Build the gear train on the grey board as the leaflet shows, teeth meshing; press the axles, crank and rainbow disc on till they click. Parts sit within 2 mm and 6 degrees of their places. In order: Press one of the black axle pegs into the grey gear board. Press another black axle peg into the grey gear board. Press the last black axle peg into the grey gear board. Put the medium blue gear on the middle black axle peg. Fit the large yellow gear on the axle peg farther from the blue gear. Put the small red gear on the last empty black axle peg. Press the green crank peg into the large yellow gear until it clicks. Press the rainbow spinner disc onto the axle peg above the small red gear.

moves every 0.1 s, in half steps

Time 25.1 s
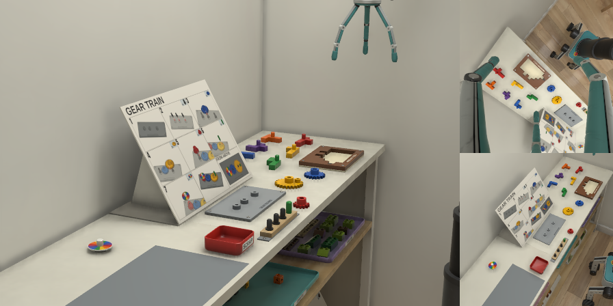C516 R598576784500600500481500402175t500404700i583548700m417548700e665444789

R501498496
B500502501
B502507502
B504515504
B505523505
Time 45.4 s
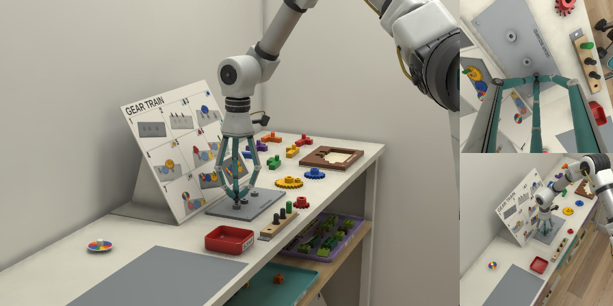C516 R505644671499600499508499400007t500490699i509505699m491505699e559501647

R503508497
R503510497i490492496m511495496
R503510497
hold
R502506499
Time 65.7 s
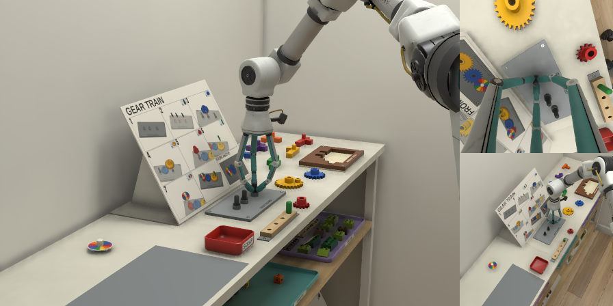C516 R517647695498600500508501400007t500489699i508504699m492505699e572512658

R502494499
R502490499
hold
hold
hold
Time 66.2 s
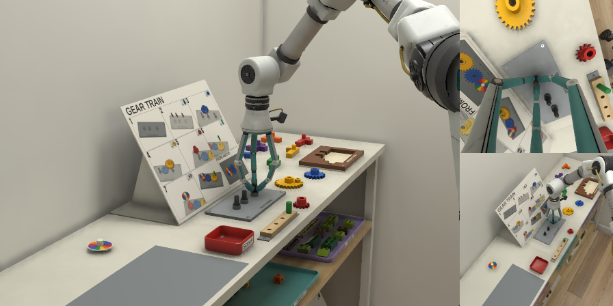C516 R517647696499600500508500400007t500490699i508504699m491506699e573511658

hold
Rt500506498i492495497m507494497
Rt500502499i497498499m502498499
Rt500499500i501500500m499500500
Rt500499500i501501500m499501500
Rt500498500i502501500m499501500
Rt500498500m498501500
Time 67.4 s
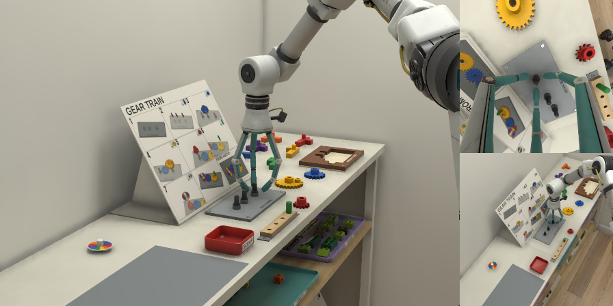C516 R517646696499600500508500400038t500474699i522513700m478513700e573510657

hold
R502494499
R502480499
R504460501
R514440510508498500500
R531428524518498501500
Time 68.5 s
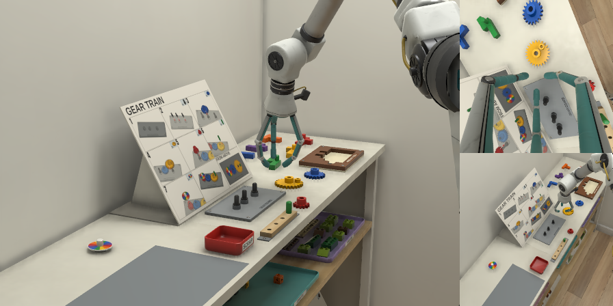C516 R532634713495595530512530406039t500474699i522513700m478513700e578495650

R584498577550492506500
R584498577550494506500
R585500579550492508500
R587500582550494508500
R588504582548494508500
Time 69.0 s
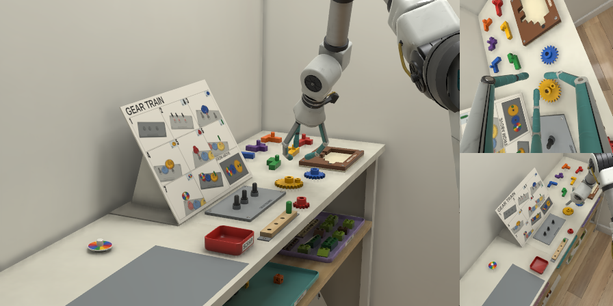C516 R549634732488579560514561422039t500474699i522513700m478513700e567495646

R583510579542494506500
R573518569536494506500
R552528549526496505500
R531532528518498503500
R514526510
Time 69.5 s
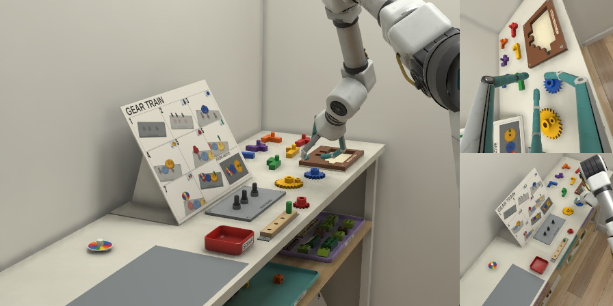C516 R560638745484565574514576436039t500474699i522513700m478513700e559508651

R506514502506500502500
hold
R503500497502500501500
hold
R501498496
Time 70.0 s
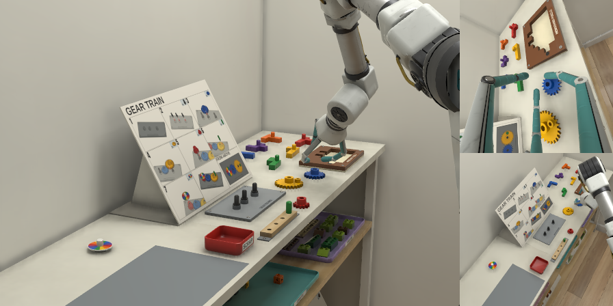C516 R560639745484564575513577438039t500474699i522513700m478513700e558511652

hold
hold
R501508496
R501522496
R501534496
R502536499
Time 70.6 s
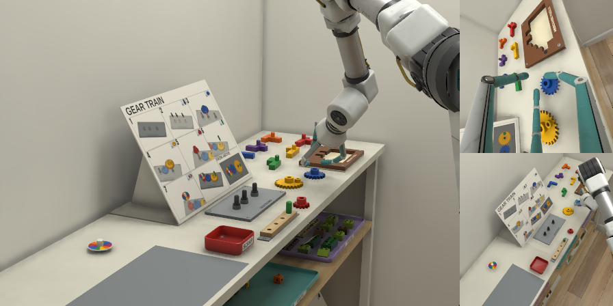C516 R560642745484564575514577438039t500474699i522513700m478513700e558513653

R502530499
R501522498
hold
hold
hold
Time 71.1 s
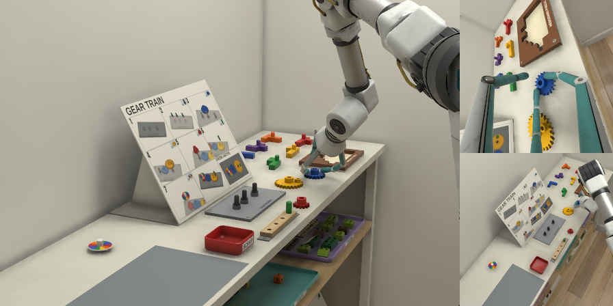C516 R560647745484564575513577438039t500474699i522513700m478513700e558517655

hold
Ri498498501m502498501
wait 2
Ri497498500m503498500
Ri496498500m504498500
Ri496498500
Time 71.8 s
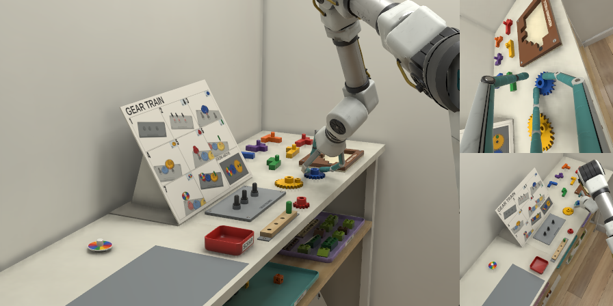C516 R560647745484564575513577438033t500474699i519510700m482510700e558517655

Ri496498500m504498500
Ri495498499m504498499
Ri495498499m505498499
hold
hold
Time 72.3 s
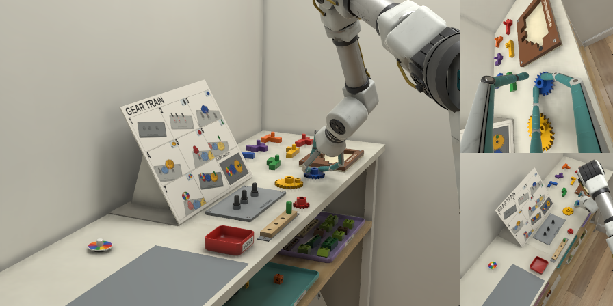C516 R560647745484564575513577438030t500474699i517509701m483509701e558517655

R503480497500498500500
R501460496500496500500
R495428488500490500500e506452481
R488408478500484500500e507434471
R470410454500478500500e501430463
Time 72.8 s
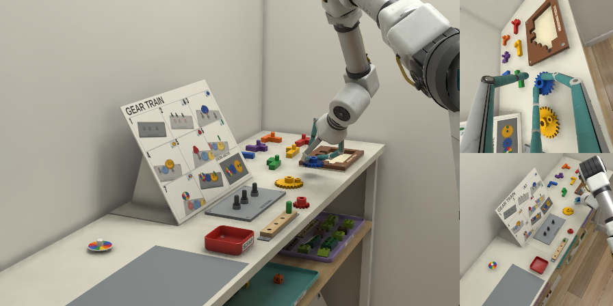C516 R558637743479564574517577439030t500474699i517509701m483509701e558510652

R453428432500474500500e494440463
R437458411500470500500e485460466
R425478399500466500500e479476471
R419492391500462500500e480486477
R417496390499462502500e481490480
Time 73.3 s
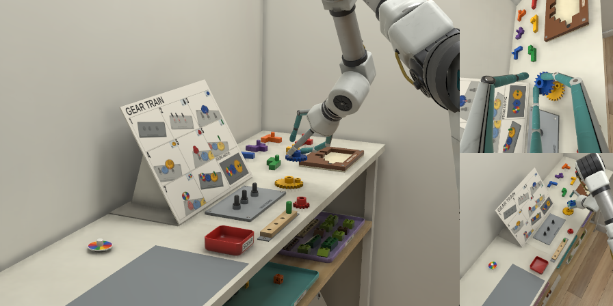C516 R543630724463564568531577444030t500474699i517509701m483509701e554500643

R416498390499460502500e480490482
R417498390499460502500e500488492
R416498390500460500500e520484502
R416498390500462500500e544482513
R417498390499464502500e553484520
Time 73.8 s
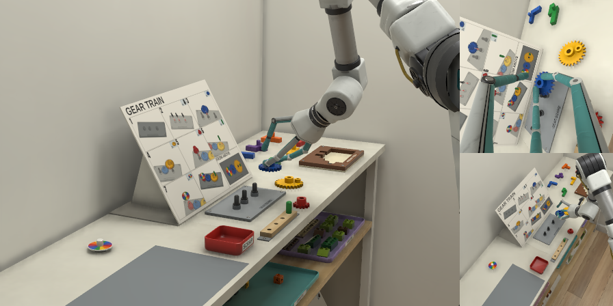C516 R525630701447564556545577455030t500474699i517509701m483509701e554496640

R419498393499466502500e546490520
R426504403499472502500e534502520
R436510419500478500500e532510526
R455520441500484500500
R473526463499488502500
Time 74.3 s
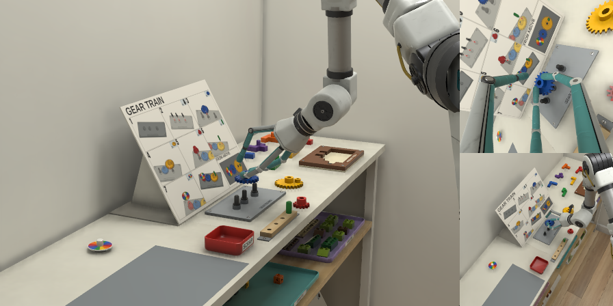C516 R510632683438564546552577463030t500474699i517509701m483509701e561495643

R489522482
R496514491
hold
hold
R502498499
hold
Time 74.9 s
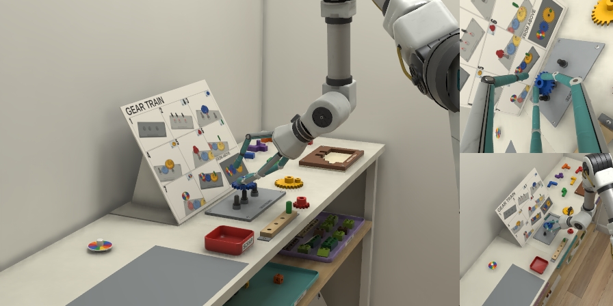C516 R509635682436563544552577464030t500474699i517509701m483509701e561498646

R502498499
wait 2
R503502497500502500500
R505506497498502499500
R505510497
R505512497
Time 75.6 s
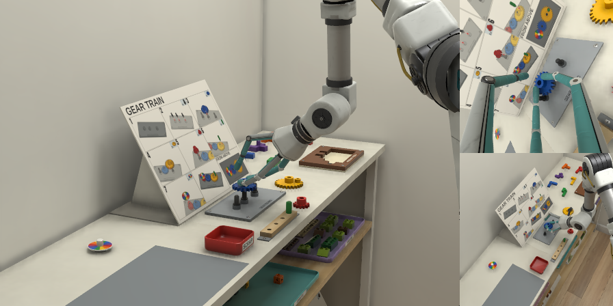C516 R510636682437564544552577463030t500474699i517509701m483509701e562499647

R503512497
R503512497
R501512498
R502512499
R501512498
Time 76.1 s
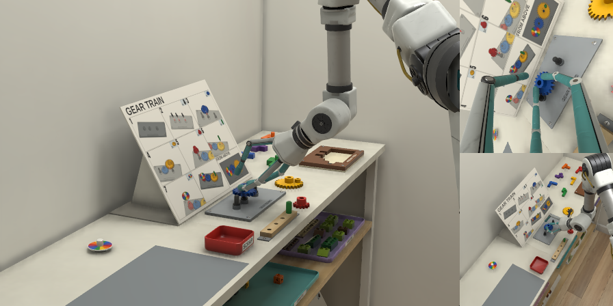C516 R510639682437564544552577462030t500474699i517509701m483509701e561502649

R502512499
R501510496
R503508497
hold
R502502499
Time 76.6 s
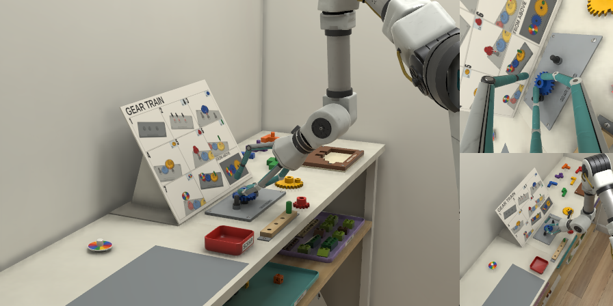C516 R510642681437564544552577462030t500474699i517509701m483509701e562505650

hold
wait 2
Ri497499499m503499499
Ri499500500m501500500
Ri501500500m499500500
Rt500498500i501501500m499501500
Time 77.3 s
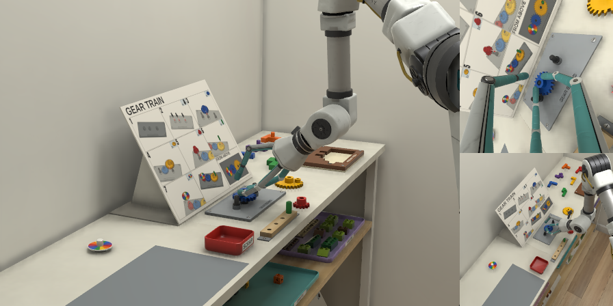C516 R510642682437564544552577462031t500474699i518509701m482509701e562505651

Rt500497500i502502500m498501500
R501492498t500496500i502502500m498502500
R501478498i504502500m496503500
R504464501501504498500t500499500i505503499m495504499e495470480
R513452512499518498500t500502500m497503499e491456466
R523450528497538495500t500504500i501502499
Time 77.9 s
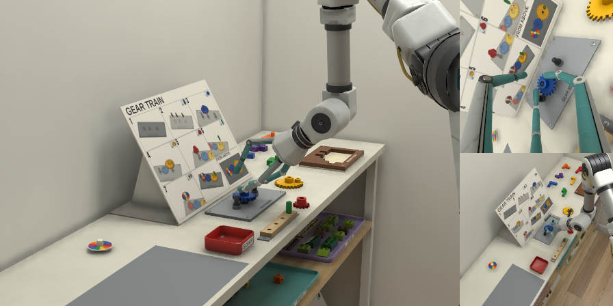C516 R510638682439564546551576461042t500470699i523512700m477513700e561501648

R532458547495556494500e494458465
R539472559493568494500e499470477
R542486564493572496500e508484494
R542494564491574495500e510496501
R540496562491576495500e508502507
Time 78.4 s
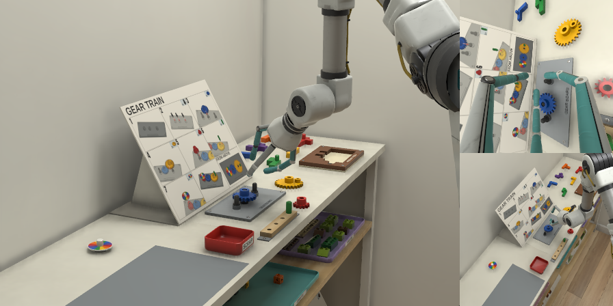C516 R519633695466569564532573439040t500474699i523513700m477513700e561494642

R540496562491576495500e504508507
R540494562490578497500e501512511
R540496562490576499500e496520513
R540496564489578501500e493524517
R544496565489576501500e488532519
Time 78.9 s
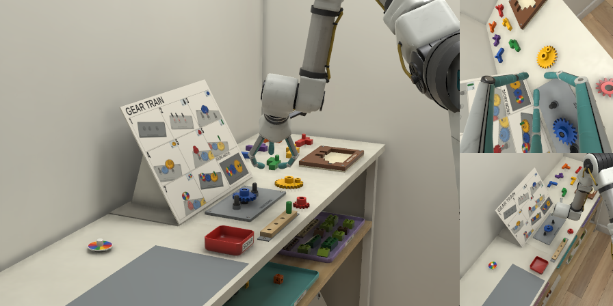C516 R529633709503574567496567426040t500474699i523513700m477514700e562495644

R545498567489576501500e482538520
R547500568489574501500
R544508563491568504500
R540516555493558504500
R532526539495544503500
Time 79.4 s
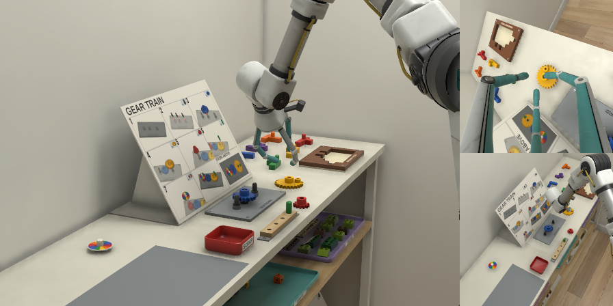C516 R539635722532579552458561433040t500474699i523513700m477514700e560503648

R522530525498530501500
R512522510499518502500
R506512502
hold
hold
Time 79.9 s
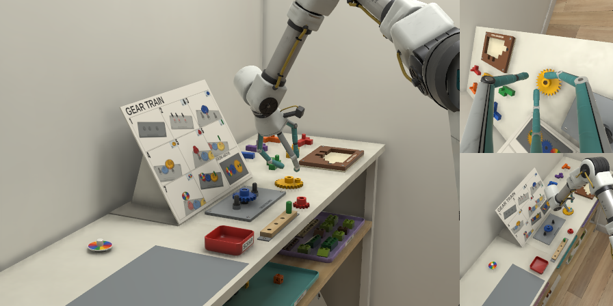C516 R542640725538580546449560438040t500474699i523513700m477514700e560509652

hold
R501498498498502501500
R501498498496506507500
R500500500492514514500
R502500501488522519500
R503502503484528525500
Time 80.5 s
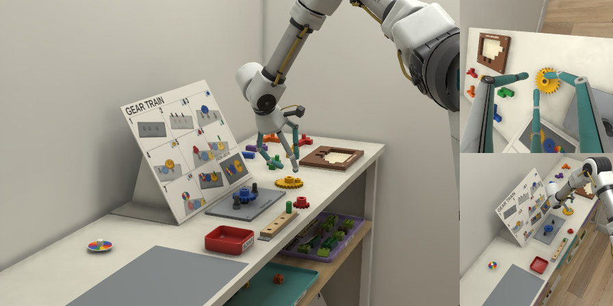C516 R541640725536584541441554440040t500474699i523513700m477514700e564510654

R506502502482530526500e546524528
R505502504481532528500
R504502501481532530500
R504502501483532530500
R504504501483532530500
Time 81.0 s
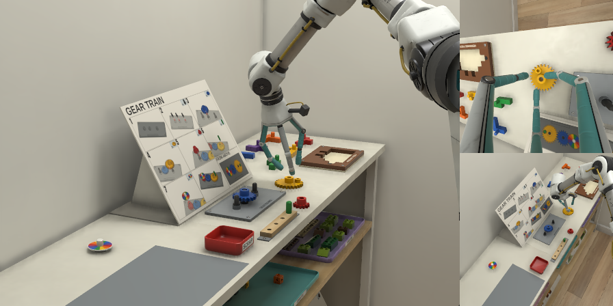C516 R541642725525594522420533450040t500474699i523513700m477514700e574512659

R506502502483530528500
R506504502481530528500
R506504502482528526500
R504504499484526525500
R504504499486524521500
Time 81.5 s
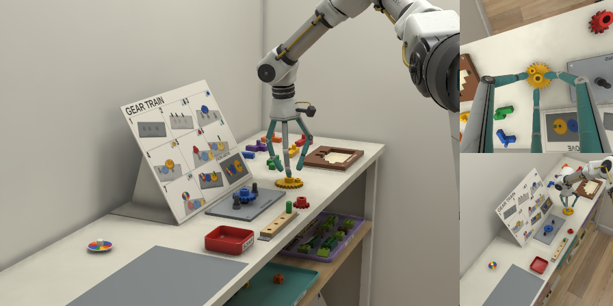C516 R541644725509599506407511465040t500474699i523513700m477514700e583515662

R504504499489520518500
R505512497492514514500
R503520497495508509500
R503522497
R501518498
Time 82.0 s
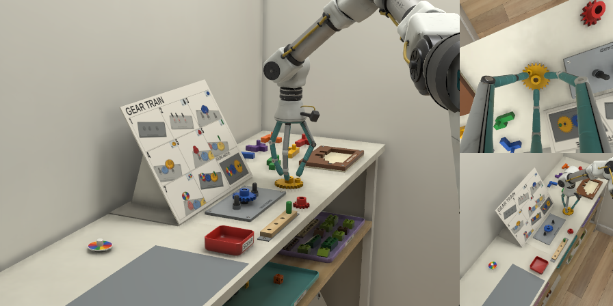C516 R541647724500600500403500474040t500474699i523513700m477514700e586519664

R502510499
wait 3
R501502496
hold
hold
Rt500501501i497498500m503498500
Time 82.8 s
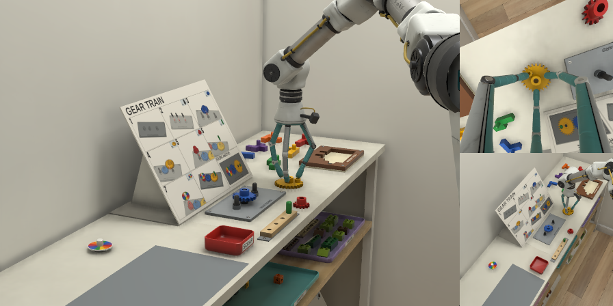C516 R541648724500600500403500475040t500474699i523513700m477513700e586520664

Rt500504501i495497500m505497500
hold
Rt500505500i495497500m505497500
Rt500506500i495497500m505497500
Rt500505500i495497500m505497500
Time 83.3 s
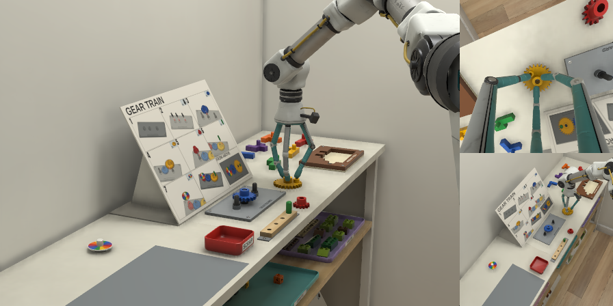C516 R541648724500600500403501475025t500480699i515509700m484509700e586520664

Rt500505500i495497500m505497500
Rt500501500i497498499m503498499
Rt500505498i492495496m508495496
Rt500505498i490495496m510494496
hold
hold
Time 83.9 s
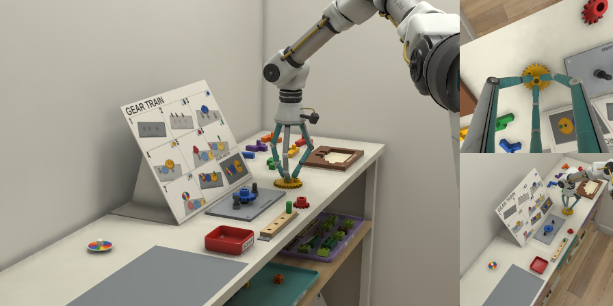C516 R540648724500600500403500474018t500485698i514506699m485507699e586520664

R505488497500496500500m509497497e495506503
R503474497500488500500
R502454494500470500500
R496440491500450500500t500504500i495497499m506497499
R491434483500436500500t500504499i496497499m505497499
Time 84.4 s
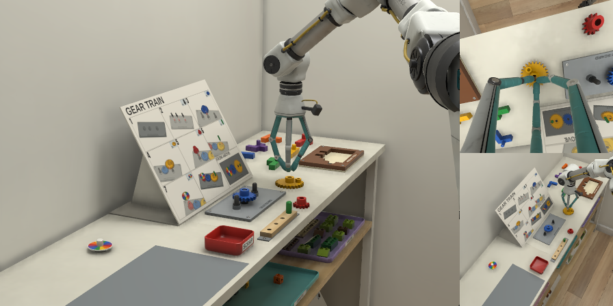C516 R540642724500600500409500457003t500489698i505503697m495503696e588516663

R489444480500440500500t500499502i502501503m498501503
R492464485500460500500t500500502i501501503m499501503
Ri499501502
Rt500504501i496498501m503498501
Rt500505500i496498500m504498500
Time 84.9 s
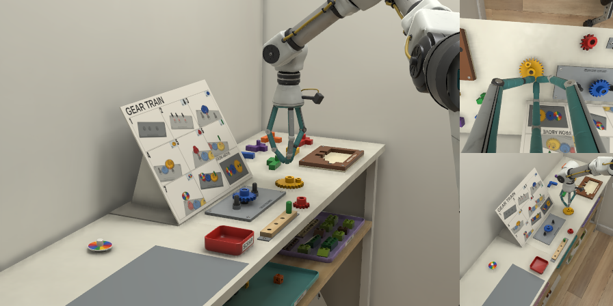C516 R539636722500600500421500438001t500491700i505503700m494503700e591513662

Rt500501500i503502500m498501500
R505494497500498500500t500493499i508505499m493505499
R506490500500494500500t500487499i512507499m488507499
R509488505500486500500t500484500i515509500m485509500
R514492510500478500500t500489500
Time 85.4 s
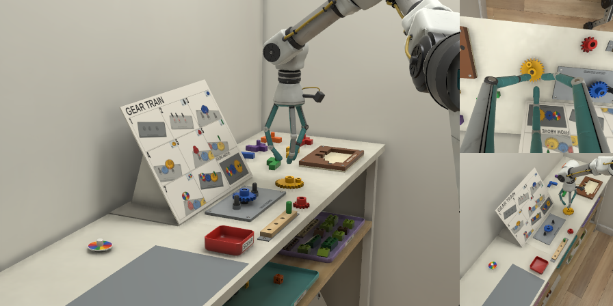C516 R539635722500600500424500435032t500477699i519511700m481511699e591513662

R516502511500470500500
R514512510500468500500t500498500
R509518505500468500500
R505520504502472501500
R502520499502478501500
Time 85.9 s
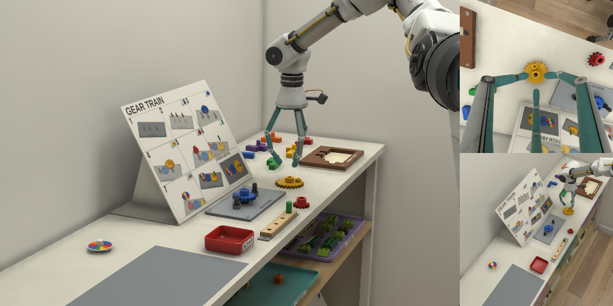C516 R541638725500600500440500420040t500474699i523513700m477513700e593516663

R502518499502484501500
R503512497
R502506499
hold
hold
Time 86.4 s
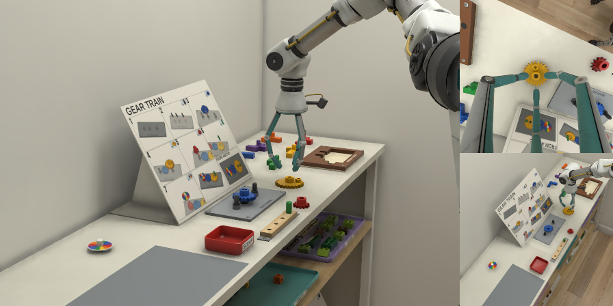C516 R541641725500600500444500417040t500474699i523513700m477513700e593518664

hold
R503510497
R503522497500502500500
R503534497
R502538499
R503532497
